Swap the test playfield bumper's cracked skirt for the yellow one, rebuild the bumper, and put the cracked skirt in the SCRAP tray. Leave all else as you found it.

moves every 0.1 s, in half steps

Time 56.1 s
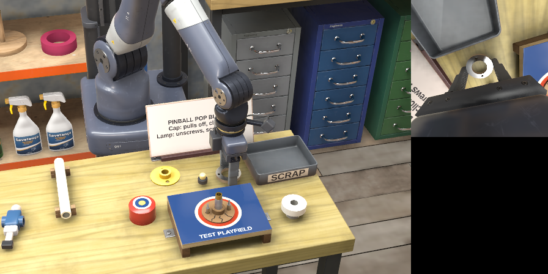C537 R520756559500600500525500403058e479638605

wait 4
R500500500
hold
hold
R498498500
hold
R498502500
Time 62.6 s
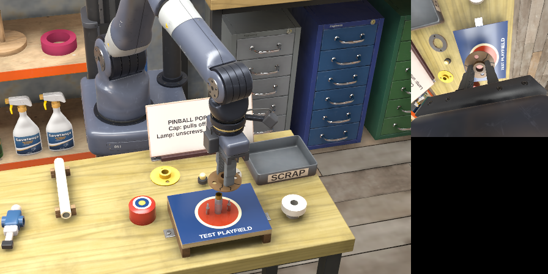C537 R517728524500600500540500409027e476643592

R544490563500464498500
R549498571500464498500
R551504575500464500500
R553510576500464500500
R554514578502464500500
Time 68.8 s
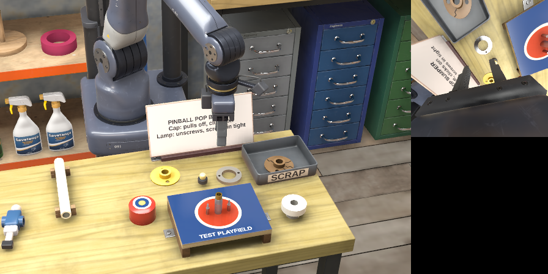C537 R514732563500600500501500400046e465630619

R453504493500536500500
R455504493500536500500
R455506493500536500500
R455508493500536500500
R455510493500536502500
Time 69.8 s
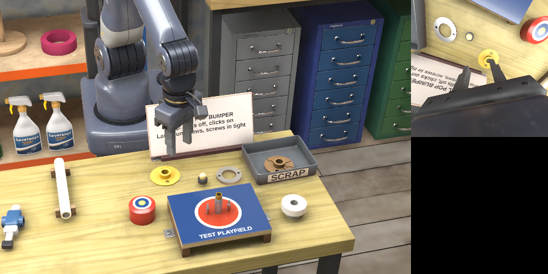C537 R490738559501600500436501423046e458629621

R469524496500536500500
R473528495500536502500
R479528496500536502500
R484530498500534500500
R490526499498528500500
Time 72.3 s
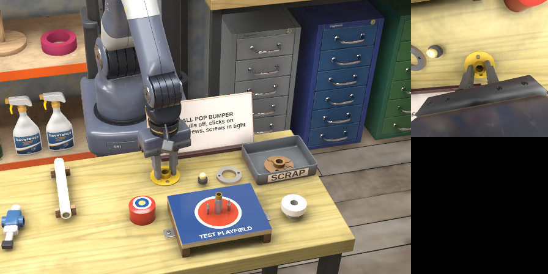C537 R483756558500600500409500458027e462632609

hold
R500500500
R500500500500500500492
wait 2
R498488500
R498476500500498500500
R502468496500486500500
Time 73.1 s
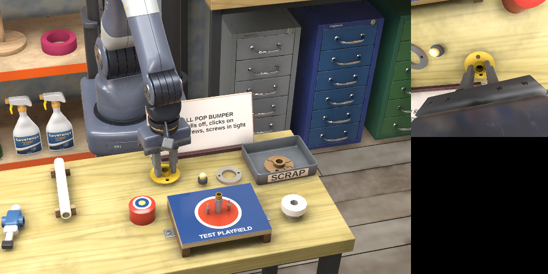C537 R483754558500600500410500457026e461632611

R507464491500472500500
R512464484500464500500
R518466478500464500500
R521468471502464500500
R523470469502466500500
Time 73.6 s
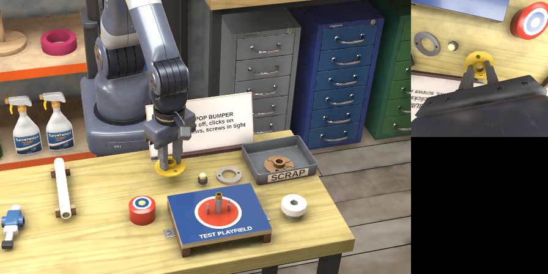C537 R486745554500600500425500434026e461631613

R524470467500466498500
R526472465498464498500
R528472462500464500500
R528474462500466500500
R528476462500466500500
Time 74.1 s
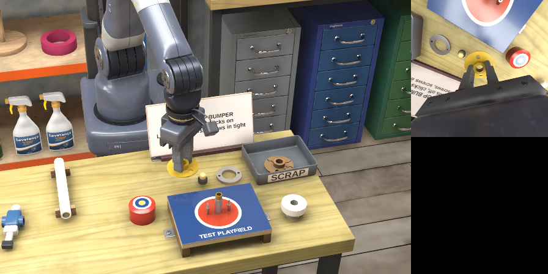C537 R495737543500600500454500411026e463633608

R530476460500464500500
R529478458500464500500
R530480460500466498500
R530480462500466498500
R530482460498464500500
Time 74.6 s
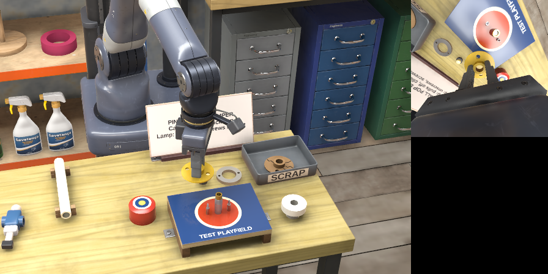C537 R503731532500600501486501401026e468637601

R528486461498464500500
R528488462500466498500
R526492465500466498500
R524498467500466500500
R521506471500464500500
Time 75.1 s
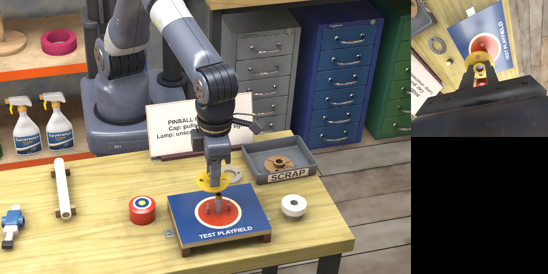C537 R511729522500600501519501402026e473642592

R518512478498466500500
R509516489498474500500
R502516496500484498500
R500510498500492498500
R498502500
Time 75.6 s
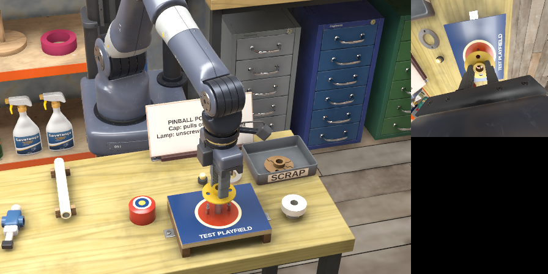C537 R514733518500600500539500408026e475645589

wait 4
R498498502
hold
hold
R498500502
R498502502
R498506502
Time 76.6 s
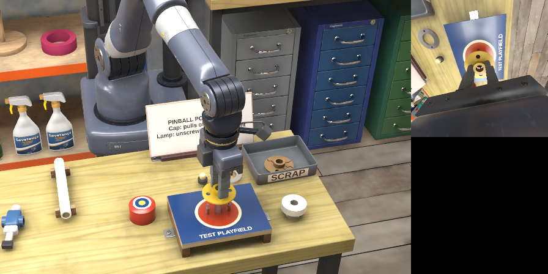C537 R514733518500600500539500408026e475645589

R498510502
R498510502
R498508500
R498508500
R498510502
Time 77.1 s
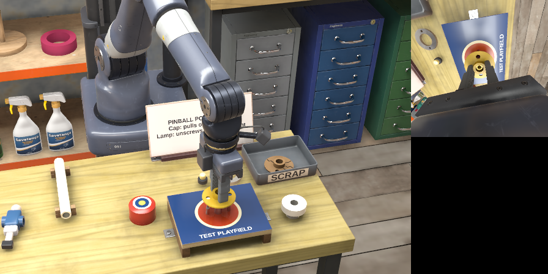C537 R514736518500600500539500408026e476645588

R498510502
R498508500
R498508500
R498508502
R498508502
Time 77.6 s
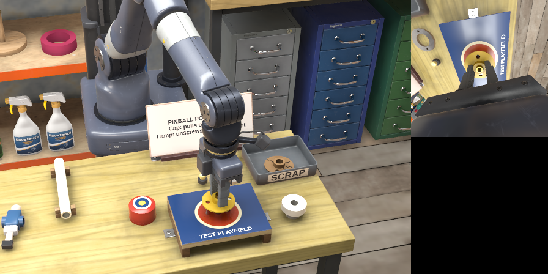C537 R514739519500600500539500408026e476646587

R498510502
R498510500
R498508500
R498508500
R498510502
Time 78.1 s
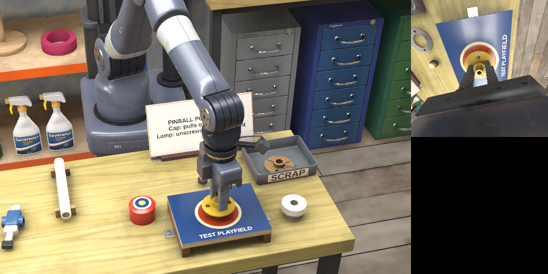C537 R514742518500600500539500408026e477647586

R498510502
R500508502
R500508500
R498510500
R498510500
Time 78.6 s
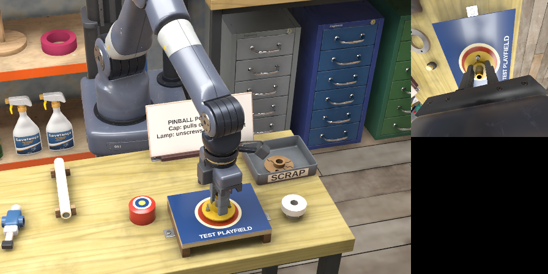C537 R514745519500600500539500408026e477648585

R498508502
R498508502
R498508502
R498510502
R498514502
R498498500
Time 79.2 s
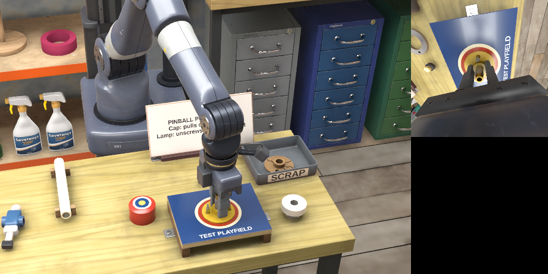C537 R514747519500600500539500408026e477648585

hold
hold
hold
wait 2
R498498502500500500517
hold
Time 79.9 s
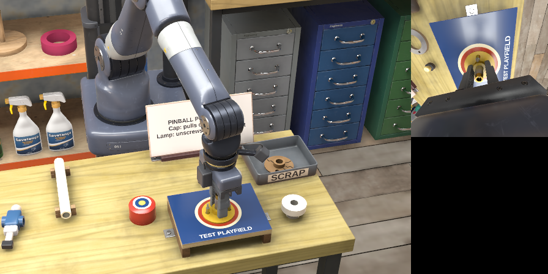C537 R514747518500600500539500408027e477648585

hold
hold
R498492502500500500533
R498480502
R498464500
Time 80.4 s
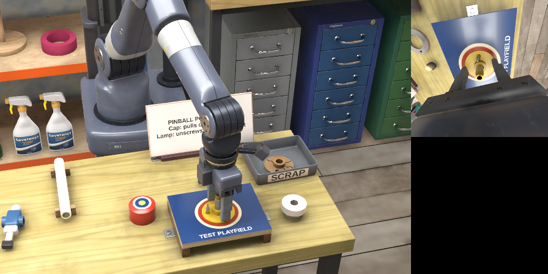C537 R514745519500600500539500408061e477648585

R498448500
R499442506
R500444514500502500500
R504458532500504500500
R509484561500506500500
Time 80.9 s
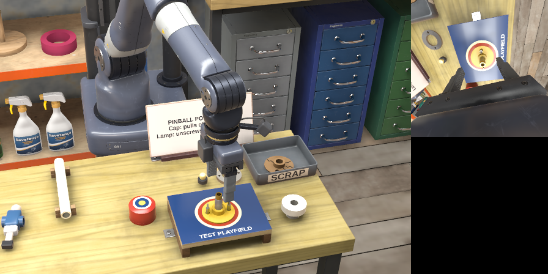C537 R514731522500600500538500407076e475643592

R512506585500508500500
R513522597500510500500
R513536597500510500500
R513544595500508500500
R512550587502508500500
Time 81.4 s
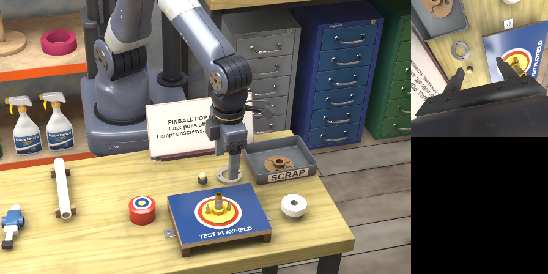C537 R518738547500600499530499405076e474636605

R511552575502508500500
R507544556500506500500
R504532532500504498500
R500520514
R498508502502502500500
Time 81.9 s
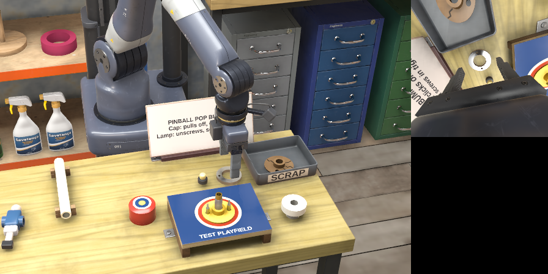C537 R520749559500600500525500403076e476636608

hold
R498498500500500500500
hold
R498504500
R500512500
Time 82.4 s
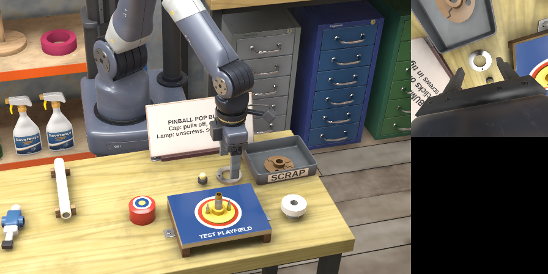C537 R520750559500600500525500403076e476636607

R500522498
R500528498
R500528500
R498522500
R498514500
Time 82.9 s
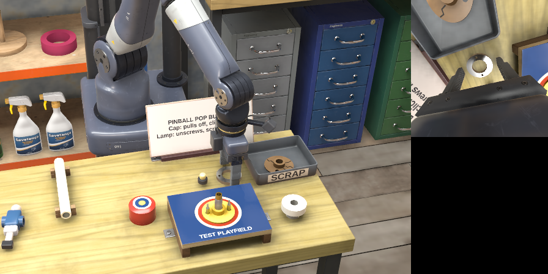C537 R520756559500600500525500403076e479638604

hold
hold
R498498500500500500492
hold
R498500500500500500492
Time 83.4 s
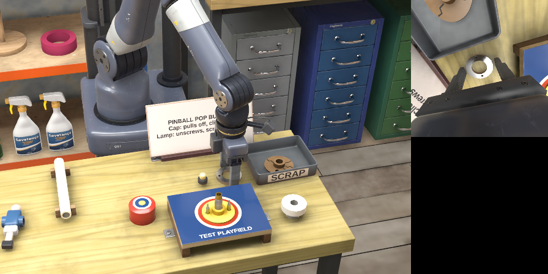C537 R520757559500600500525500403068e479639604

R498500500500500500492
R500498500500500500492
R500498500500500500492
hold
hold
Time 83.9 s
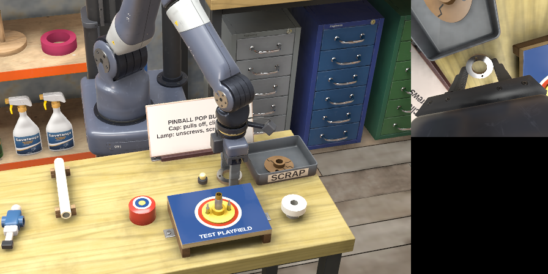C537 R520757559500600500525500403058e480639604

R498498502500500498492
hold
hold
hold
R498486500
R498470496
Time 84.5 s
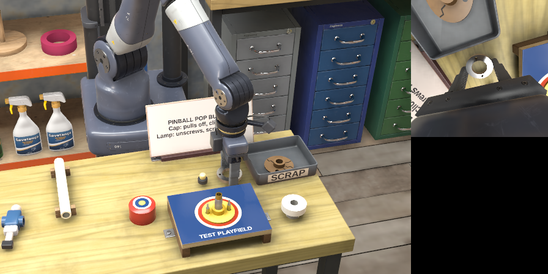C537 R520755559500600500525500403058e479638604

R494452481
R490440463
R487432443
R485432427
R484436419
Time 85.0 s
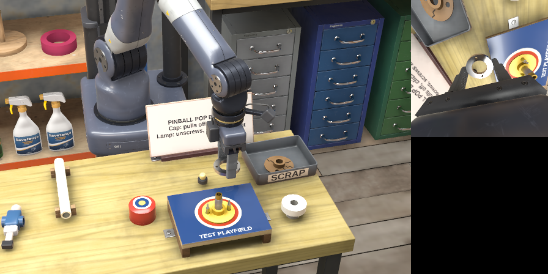C537 R518739545501600501525500403058e474637604

R484442417
R484448413
R484460411
R484482419
R486506435
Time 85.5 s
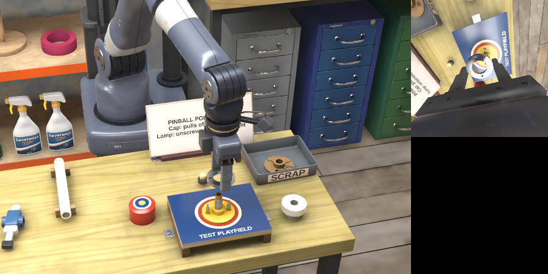C537 R514730522500600501525501403058e474642593

R492530463498500500500
R496546486
R500542498
R498528502
R498512502
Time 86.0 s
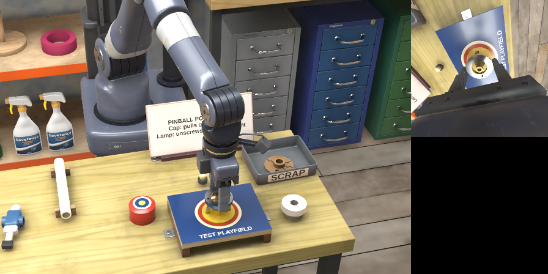C537 R513739518500600500525500403058e476646587

hold
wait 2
R498500502
R498504502
R498506502
R498508500
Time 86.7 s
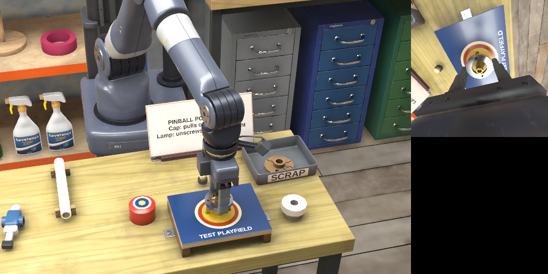C537 R513740519500600500525500403058e476646587

R498508500
R498508502
R498508502
R498510500
R498508500
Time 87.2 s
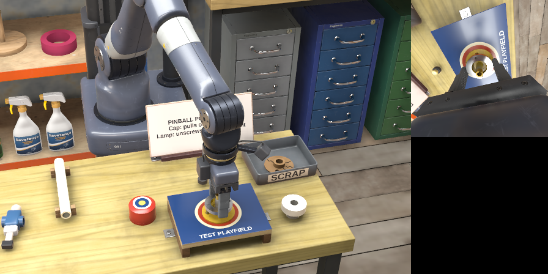C537 R513743518500600500525500403058e477647586

R498508502
R498512502
R498498502
hold
hold
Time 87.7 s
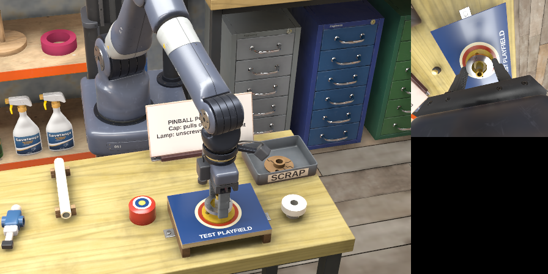C537 R513743519500600500525500403058e477647586

hold
hold
hold
R498498500500500500516
hold
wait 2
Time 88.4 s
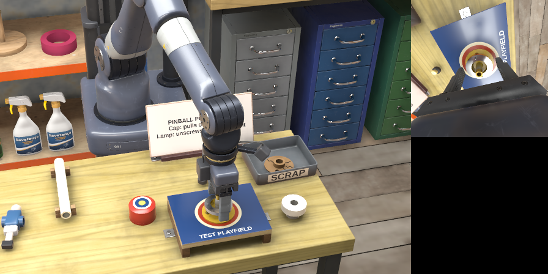C537 R513743518500600500525500403074e477647586

hold
hold
R498492502
R498480502
R498466502
R498454502
